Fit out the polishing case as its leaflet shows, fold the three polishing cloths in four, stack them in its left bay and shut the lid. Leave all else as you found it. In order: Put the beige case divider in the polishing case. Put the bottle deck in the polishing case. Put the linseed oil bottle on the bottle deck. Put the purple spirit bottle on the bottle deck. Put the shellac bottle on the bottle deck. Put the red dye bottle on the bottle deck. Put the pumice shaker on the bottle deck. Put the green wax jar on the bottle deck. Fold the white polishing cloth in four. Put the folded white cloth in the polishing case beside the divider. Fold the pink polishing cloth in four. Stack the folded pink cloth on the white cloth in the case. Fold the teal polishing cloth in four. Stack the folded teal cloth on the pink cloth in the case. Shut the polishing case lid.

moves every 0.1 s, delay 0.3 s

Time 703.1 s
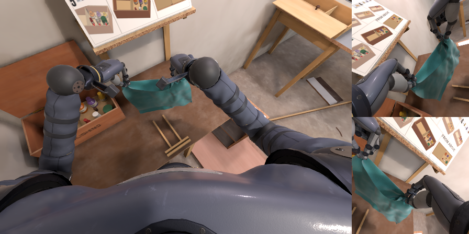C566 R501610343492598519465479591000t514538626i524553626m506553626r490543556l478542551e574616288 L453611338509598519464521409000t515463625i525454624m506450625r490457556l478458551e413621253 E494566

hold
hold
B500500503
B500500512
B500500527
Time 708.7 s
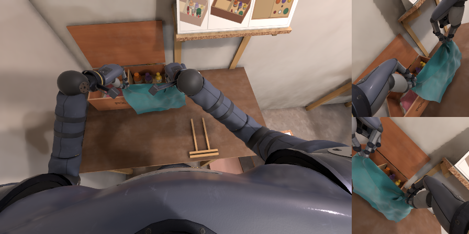C566 R494627347493598519469480593000t515538626i524553626m506553626r490543556l478542551e571620283 L447625343508598519466521408000t515463625i525454624m506450625r490457556l478458551e413623247 E494566

R500516489499501500500 L502509482498498501500
R502513484499501500500 L502509482498498501500
R502511481498500500500 L502510482498498501500
R502510481498500499500e507502490 L502511483498498500500
R501511482498500499500 L503513484498498500500
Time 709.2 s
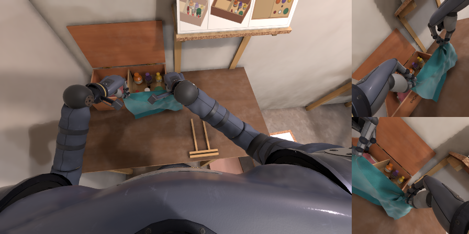C566 R494636343493598518471481594000t515538626i524553626m506553626r490543556l478542551e572622276 L448631335506598517469518407000t515463625i525454624m506450625r490457556l478458551e414624237 E494566

R502514484498500499500 L502514485
R502515484498500499500 L502514485498499501500
R502515484498500500500 L502513485498499501500e507501482
R501515485498500500500 L502513485499499500500
R502515484 L502513485499499500500
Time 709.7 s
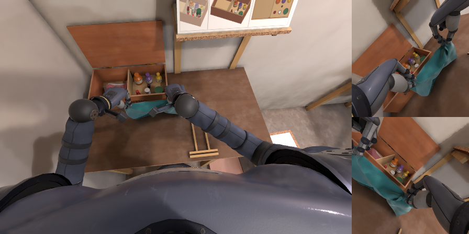C566 R495643333495599514471485594000t515538626i524553626m506553626r490543556l478542551e575624270 L449638326505599514472515405000t515463625i525454624m506450625r490457556l478458551e416624227 E494566

R502514484499500499500 L502513485499499501500
R501514484499500499500 L502513484499499501500
R501515484498500500500 L502514484498499500500
R502515484 L502514485
R502515484499500500500 L502514485499499500500
